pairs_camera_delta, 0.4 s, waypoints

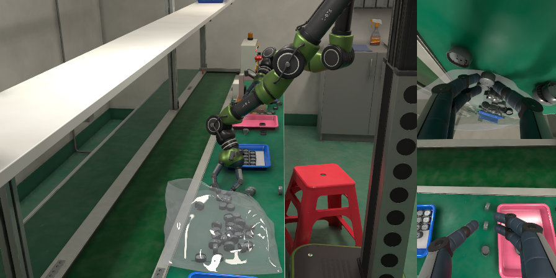R 173 -168 2099, -51 80 32, 2 -36 93, 26, tips 0 -22 145, 12 21 147, -12 21 147. L 53 176 1575, -24 94 -24, 97 22 -10, 19, tips 0 19 145, 12 -19 147, -12 -15 146. Base. Camera 749, -2 -93 -36

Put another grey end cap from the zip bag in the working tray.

R: position x=+0 y=+0 z=+0 grip=+1 thumb thumb_x=+0 thumb_y=+0 thumb_z=+0 index index_x=+0 index_y=+0 index_z=+0 middle middle_x=+0 middle_y=+0 middle_z=+0 | L: position x=+0 y=-38 z=-15 grip=-16 thumb thumb_x=+0 thumb_y=-4 thumb_z=-1 index index_x=+0 index_y=+4 index_z=-1 middle middle_x=+0 middle_y=+1 middle_z=+0 | base forward=+0 left=+0 turn_left=+0.0
